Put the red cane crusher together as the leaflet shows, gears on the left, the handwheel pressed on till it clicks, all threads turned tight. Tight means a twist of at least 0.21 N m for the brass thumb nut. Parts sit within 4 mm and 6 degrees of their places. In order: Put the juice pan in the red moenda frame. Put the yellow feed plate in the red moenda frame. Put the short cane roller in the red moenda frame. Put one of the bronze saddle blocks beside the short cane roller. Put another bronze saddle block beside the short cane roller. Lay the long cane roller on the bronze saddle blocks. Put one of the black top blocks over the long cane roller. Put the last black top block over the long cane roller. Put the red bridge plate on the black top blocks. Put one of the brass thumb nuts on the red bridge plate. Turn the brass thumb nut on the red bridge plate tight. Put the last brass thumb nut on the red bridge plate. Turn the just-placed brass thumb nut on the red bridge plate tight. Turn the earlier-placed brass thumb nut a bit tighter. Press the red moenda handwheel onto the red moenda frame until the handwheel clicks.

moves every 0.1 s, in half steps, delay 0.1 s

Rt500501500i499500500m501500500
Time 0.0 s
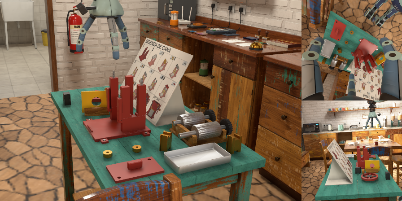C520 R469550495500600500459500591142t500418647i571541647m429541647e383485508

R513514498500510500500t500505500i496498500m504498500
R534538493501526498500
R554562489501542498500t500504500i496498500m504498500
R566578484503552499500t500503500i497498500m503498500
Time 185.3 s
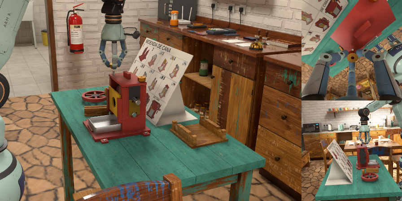C520 R465578564499600501425500434023t500482646i518510646m484510646e415488497

hold
hold
hold
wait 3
R499504502498500499500
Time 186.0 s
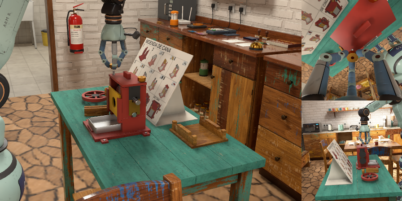C520 R465578564499600501424500434023t500482647i518510646m483510646e415488497

R501508503496500501500
R501510503
R499508502
R498508499
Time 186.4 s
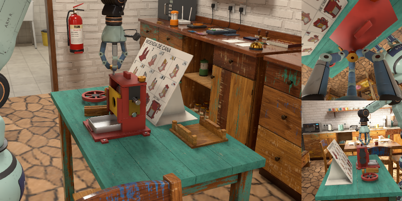C520 R465580564499600498424498434023t500482647i518510646m483510646e416489499

R500508500
R502508501
R500508500
R498508499
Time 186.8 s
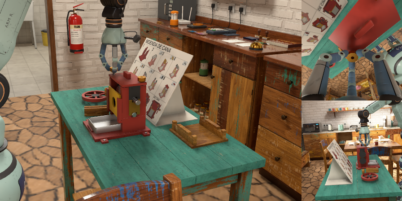C520 R465581564499600499425498434023t500482647i518510646m483510646e417489499

R500506500t501508496i487493493m511495495
Rt501508496
Rt501507497i488494494m509496496
Rt501506497
hold
R500500500500504500500
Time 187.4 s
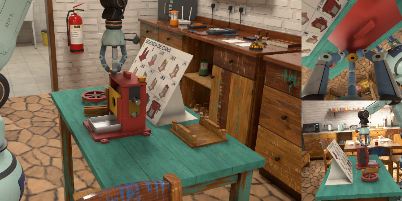C520 R465583564499600499424498434023t500482646i518511646m483510646e417489500

R500500500500528500500
R501500498500556500500
R501500498500584500500
R501500498500604500500
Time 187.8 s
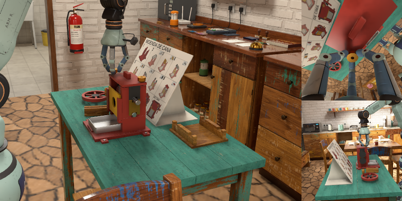C520 R465583564498600499409498459023t500481646i518510646m483511646e417489499

R501500498500612500500
R501500498500614500500t501509497i487494494m511494495
R499500497499612502500t501510496i485493493m512494494
R499500497499612502500t501510496m513493494
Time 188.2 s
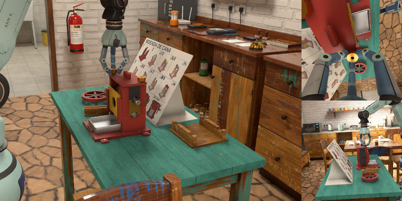C520 R465583564498600501409498542023t500482646i518510646m483510646e417489499

R499500497500614500500t501510496
R499500497500614500500t501510496
R498500499499614502500t501510496
R498500499499612502500
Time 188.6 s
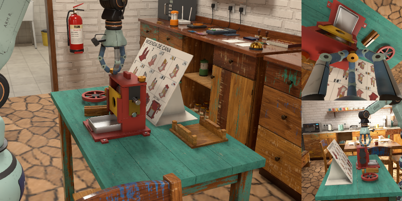C520 R465583563499600502473498596023t500482646i518511646m483510646e416488498

R498500499500612500500
R497500501500612500500
R497500501500614500500
R497500501500614500500
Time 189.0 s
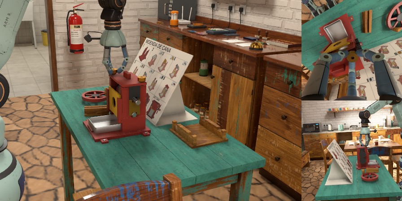C520 R464583563500600502564499577023t500482646i518510646m483510646e416488497

R497500501500614500500
R497500501502612501500
R499500502502612501500
R499500502500612500500
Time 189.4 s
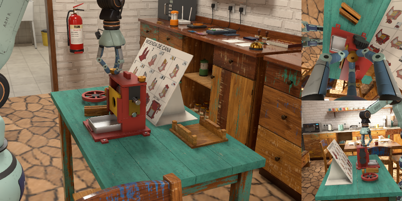C520 R464583563501600501600499501023t500482646i518511646m483510646e415488497

R501500504500614500500
R501500503500612500500
R501500503500612500500
R501500503500614500500
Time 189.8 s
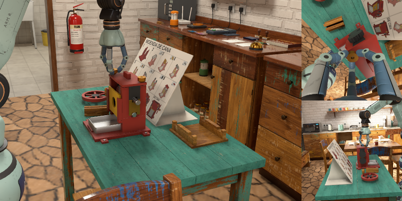C520 R464583564501600499573499432023t500482646i518511646m483510646e416488498

R502500501500612500500
R502500501500612500500
R502500501500616500500
R502500501500606500500
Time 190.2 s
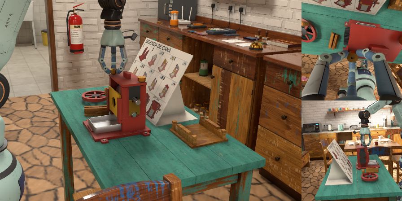C520 R464583564500600499495499400023t500482646i518511646m483511646e416489499

R502500501498564499500
R500500500498524499500
Rt501508497i487494494m511494495
Rt501506497i489495495m508495496
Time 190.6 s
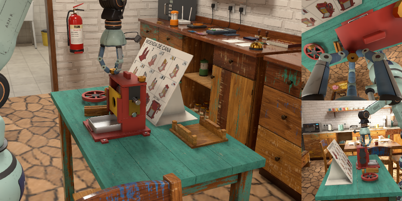C520 R465583564500600498457498410023t500482647i518511646m483510646e417489500

R501500498500498500500t501504498i491496496m506496497
R501500498502484501500t500502499i497499499m502499499
R500500500502462501500t500499500i501501500m500501500
R500502500502430501500t500497500i503501500m498502500
R501502498502398501500t500495500i505502500m497503500
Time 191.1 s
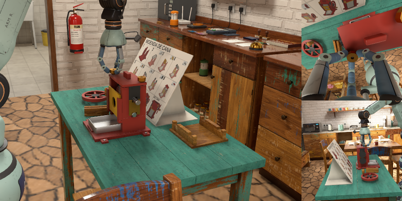C520 R464583564500600499477499403026t500480647i519512646m481510647e417489499

R501500498502386501500t500494500i505502500m496503500
R501498498502384501500i503501500m497502500
R501500498500386500500i500499500
R498500499500384500500i499499500
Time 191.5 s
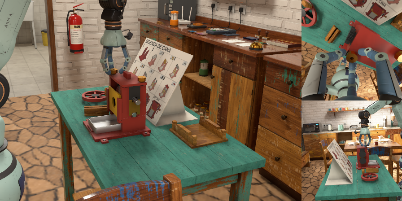C520 R465583564500600500558500419037t500474647i524514646m477513647e416489499

R498500499500384500500m500499500
R500500500500382500500
R500500500500384500500
R500500500499382502500
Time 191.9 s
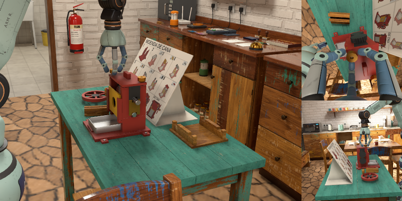C520 R464583564500600500600500494036t500474647i523513646m477513647e416488498

R500500500499382502500
R502500501500384500500
R502500501500386500500
R500500500500382500500m500501500
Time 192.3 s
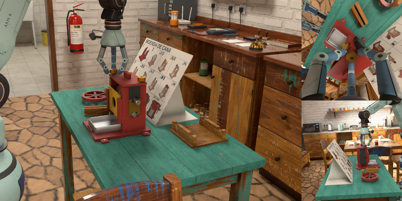C520 R465583564500600500568500574035t500474647i523513646m477512647e416489499

R500500500500382500500
R498500499500382500500
R500500500500384500500
R500500500500384500500
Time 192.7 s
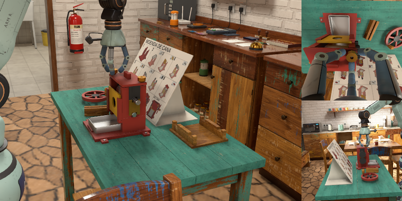C520 R465583563500600500496500600036t500474647i523513646m478513647e416488499

R500500500500382500500
R500500500500382500500
R500500500501384498500
R500500500501384498500
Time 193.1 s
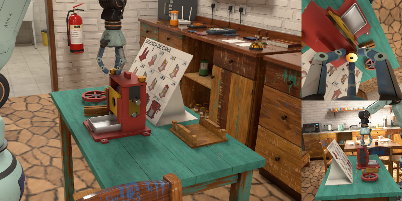C520 R465583564500600500420500560036t500474647i523513646m477513647e416488499

R500500500500384500500
R500500500500384500500
R500500500500384500500
R500500500501390498500
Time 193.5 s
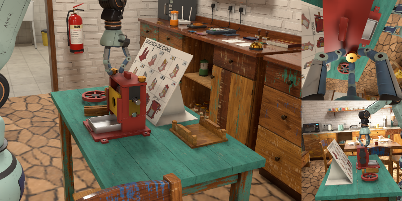C520 R465583563500600500407500464036t500474647i523513646m477513647e416488498

R500500500501434498500
R500500500500476500500
hold
hold
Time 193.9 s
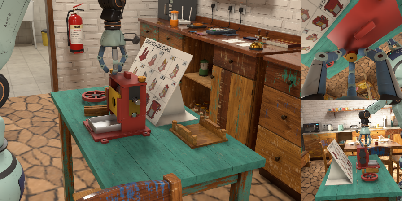C520 R465583563500600500429500430036t500474647i523513646m477513647e416488498

R500500500500502500500t500505500i496498500m505498500
R500500500500506500500
R500500500500510500500t500505500i496498500m505497500
R499500502500514500500t500505500i496498500m504497500
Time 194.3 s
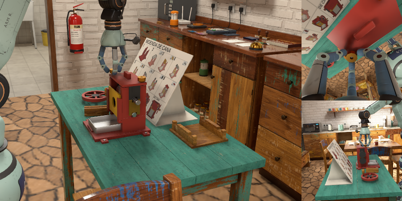C520 R465583563500600500426500432028t500478647i520511646m481511647e416488498

R499500502500526500500t500503500i496498500m500499500
R500500500500544500500t500502499i497499499m503497498
R500500500500574500500t500505497i493496496m507494496
R500500500498602499500t500509496i489494494m512492494
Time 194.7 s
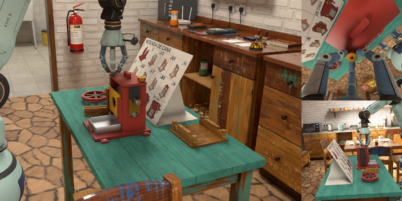C520 R465583564500600500414500448026t500480647i519510647m482511647e416488498

R500500500500612500500t500509496
R500500500500614500500
R500498500500614500500m510493495
R500498500500614500500
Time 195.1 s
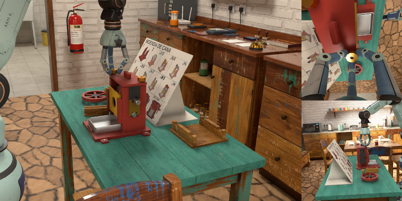C520 R465583564500600500404500528023t500480646i518509646m483510646e416488499

R498498499500614500500i489496495
R498498499499614502500
R498498499501616503500
R498498499502616501500
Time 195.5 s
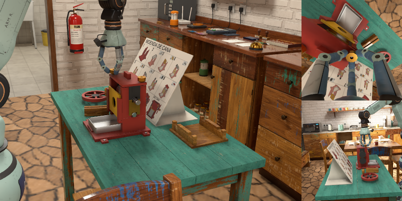C520 R465583564500600499459501591023t500480646i518510646m483510646e416489499

R498498499500614500500
R497498501500614500500
R497498501500616500500
R497498501500616500500i491495495
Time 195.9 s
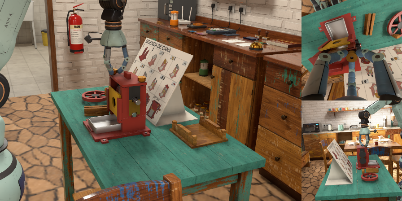C520 R465583564500600500553500585024t500480646i517510646m483510647e416488499

R499498502500616500500
R499498502502616501500
R499498502502616501500
R499498502500614500500
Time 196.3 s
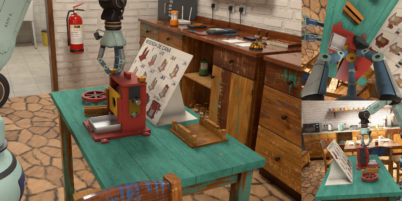C520 R465583563500600500599500513024t500480646i517510646m483510647e416488499

R499498502500614500500
R499498502502614501500
R499498502503614499500
R499498502501614498500
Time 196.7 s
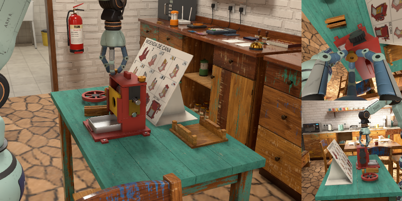C520 R464583563499600501573501432024t500481646i518510646m483510647e416488498

R499498502500614500500
R501498503500614500500
R502498501500616500500
R500498500500608500500
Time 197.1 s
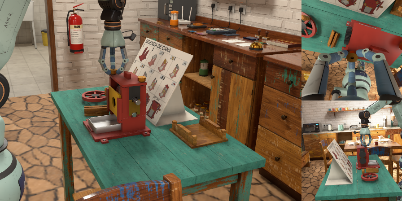C520 R464583564500600500495500400024t500481646i518510646m483511647e416488499

R500498500500566500500
R500498500500522500500
hold
hold
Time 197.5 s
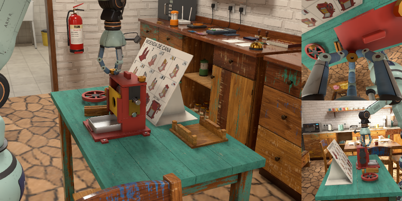C520 R464583564500600500456500410024t500481646i518510646m483511647e416488499

hold
hold
R502496501
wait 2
R501496498501484498500t500506498i492496497m508494496
R501494498501462498500t500502499i497498499m503498499
R501494498500428500500t500499500i501500500m499501500
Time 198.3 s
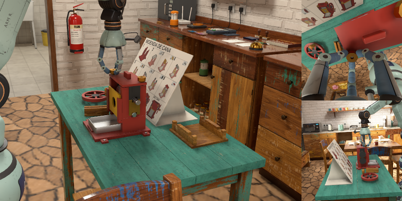C520 R464583564500600500464500407024t500480647i518511646m482510647e416488498

R501496498500398500500t500497500i504501500m498503500
R500498500500386500500t500496500i505501500m497503500
R498500499500384500500i503501500
R498500499500386500500i501500500m497501500
